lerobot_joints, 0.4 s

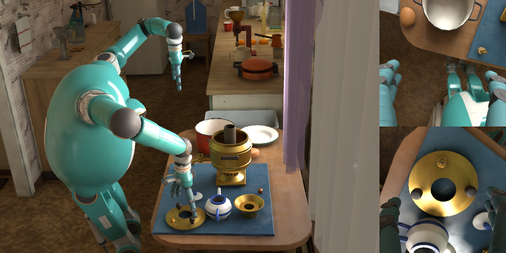R joints 93 96 -115 127 -99 53 118, 308 -373 83, -1 0 -100, -38 92 1, 126, tips 0 -75 146, 12 74 147, -12 75 146. L joints 107 79 -68 124 -65 95 -19, 348 205 351, 1 0 -100, 0 -100 0, 126, tips 0 75 145, 12 -74 147, -12 -74 147. Torso joints 474. Camera 232 -1825 1085, 7 90 -43, 99 -10 -6
{"right_j1.pos": 93.0, "right_j2.pos": 95.8, "right_j3.pos": -114.9, "right_j4.pos": 127.5, "right_j5.pos": -99.4, "right_j6.pos": 52.8, "right_j7.pos": 117.9, "right_grip.pos": 100, "right_thumb_x.pos": 0.0, "right_thumb_y.pos": -75.4, "right_thumb_z.pos": 146.0, "right_index_x.pos": 11.5, "right_index_y.pos": 73.9, "right_index_z.pos": 146.7, "right_middle_x.pos": -11.5, "right_middle_y.pos": 74.6, "right_middle_z.pos": 146.4, "left_j1.pos": 106.8, "left_j2.pos": 79.1, "left_j3.pos": -68.1, "left_j4.pos": 124.4, "left_j5.pos": -65.2, "left_j6.pos": 94.6, "left_j7.pos": -18.7, "left_grip.pos": 100, "left_thumb_x.pos": 0.0, "left_thumb_y.pos": 75.1, "left_thumb_z.pos": 145.4, "left_index_x.pos": 11.5, "left_index_y.pos": -74.0, "left_index_z.pos": 146.6, "left_middle_x.pos": -11.5, "left_middle_y.pos": -74.1, "left_middle_z.pos": 146.5, "t1.pos": 474.1}

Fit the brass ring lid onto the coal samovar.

{"right_j1.pos": 89.4, "right_j2.pos": 92.8, "right_j3.pos": -115.4, "right_j4.pos": 125.4, "right_j5.pos": -102.8, "right_j6.pos": 49.4, "right_j7.pos": 119.7, "right_grip.pos": 100, "right_thumb_x.pos": 0.0, "right_thumb_y.pos": -75.2, "right_thumb_z.pos": 146.0, "right_index_x.pos": 11.5, "right_index_y.pos": 74.0, "right_index_z.pos": 146.2, "right_middle_x.pos": -11.5, "right_middle_y.pos": 73.8, "right_middle_z.pos": 146.4, "left_j1.pos": 106.8, "left_j2.pos": 79.1, "left_j3.pos": -68.1, "left_j4.pos": 124.4, "left_j5.pos": -65.2, "left_j6.pos": 94.6, "left_j7.pos": -18.7, "left_grip.pos": 100, "left_thumb_x.pos": 0.0, "left_thumb_y.pos": 75.1, "left_thumb_z.pos": 145.4, "left_index_x.pos": 11.5, "left_index_y.pos": -74.0, "left_index_z.pos": 146.6, "left_middle_x.pos": -11.5, "left_middle_y.pos": -74.1, "left_middle_z.pos": 146.5, "t1.pos": 474.1}
